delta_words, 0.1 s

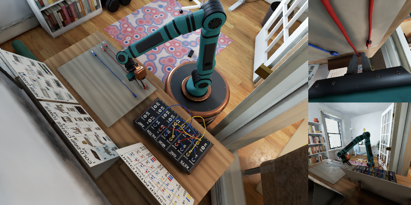R -7 1069 648, 54 60 -59, 73 0 68, 12. Base. Camera 1113, 5 89 44, 100 -6 0

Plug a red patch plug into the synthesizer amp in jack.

R right 3 up 61 near 11 tipaway 1 ccw 1 tipleft 5 close 12 B500500500
